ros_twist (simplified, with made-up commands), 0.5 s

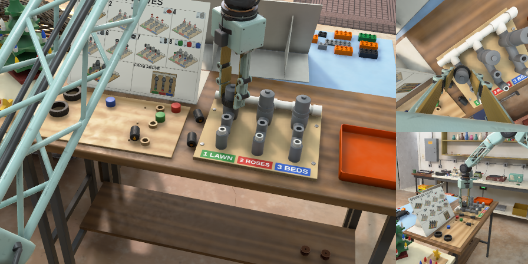R 789 -535 890, 0 0 -100, -93 -38 0, 53. Base. Camera -273 -190 1662, 75 -18 -63, -21 -98 3

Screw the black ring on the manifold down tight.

twist: {linear: {x: -0.001, y: 0.000, z: 0.000}, angular: {x: 0.00, y: 0.00, z: -1.42}}
gripper: {position: 0.048}
cmd_vel: {linear: {x: 0.000, y: 0.000}, angular: {z: 0.000}}
